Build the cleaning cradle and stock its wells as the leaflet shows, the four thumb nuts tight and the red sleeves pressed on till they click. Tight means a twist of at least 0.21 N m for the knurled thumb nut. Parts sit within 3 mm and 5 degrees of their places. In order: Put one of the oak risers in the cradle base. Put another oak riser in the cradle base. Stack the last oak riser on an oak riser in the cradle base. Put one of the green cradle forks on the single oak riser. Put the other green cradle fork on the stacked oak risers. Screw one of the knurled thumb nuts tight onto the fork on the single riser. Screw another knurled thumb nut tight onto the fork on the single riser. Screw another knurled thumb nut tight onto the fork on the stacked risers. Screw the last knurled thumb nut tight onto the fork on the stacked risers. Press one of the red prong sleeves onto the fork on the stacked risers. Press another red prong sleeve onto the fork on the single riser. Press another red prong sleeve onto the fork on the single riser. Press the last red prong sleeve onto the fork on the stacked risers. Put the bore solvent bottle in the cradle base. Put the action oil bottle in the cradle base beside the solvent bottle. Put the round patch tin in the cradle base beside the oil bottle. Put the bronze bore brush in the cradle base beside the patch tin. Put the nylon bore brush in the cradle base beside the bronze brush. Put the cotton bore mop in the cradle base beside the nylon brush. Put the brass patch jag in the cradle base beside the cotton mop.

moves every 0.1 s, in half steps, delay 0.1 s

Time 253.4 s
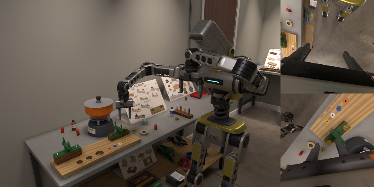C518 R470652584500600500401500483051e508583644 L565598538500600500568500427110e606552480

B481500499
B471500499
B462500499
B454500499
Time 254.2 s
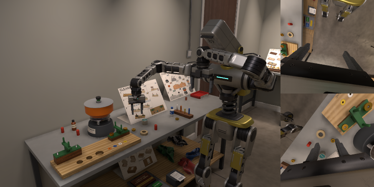C518 R492652605500600500401500484051e530583665 L586598559500600500568500426110e627552500

B432500498
B433500498
B435500498
B438501498
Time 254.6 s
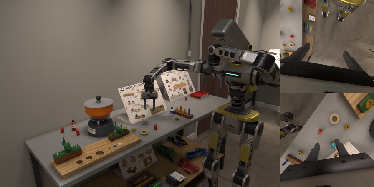C518 R514652626500600500401500485051e553583685 L608598579500600500567500426110e648552520

B442501498
B448500498
B455500498
B464500499
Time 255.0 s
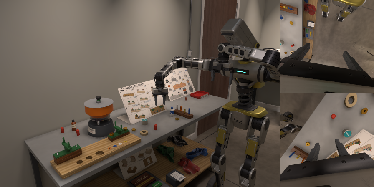C518 R533652644500600500401500485051e572583703 L627598597500600500567500426110e667552537

B473500499
B482500500
B492500500
hold
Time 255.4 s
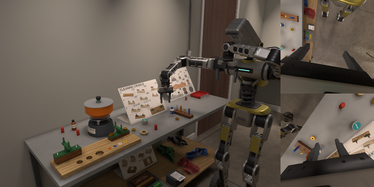C518 R543652653500600500401500485051e582583712 L637598606500600500567500425110e676552546

hold
R510512503500494500500 B499500500
R528524510500486500500
R543540516500476500500
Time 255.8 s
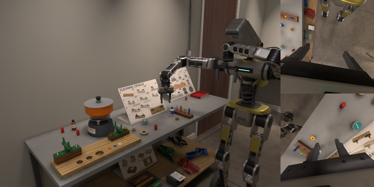C518 R544653653500600500401500484051e582583713 L637598605500600500567500425110e677552546

R553554517500470500500
R559560518500466500500
R562560522500466500500
R559558520500468500500
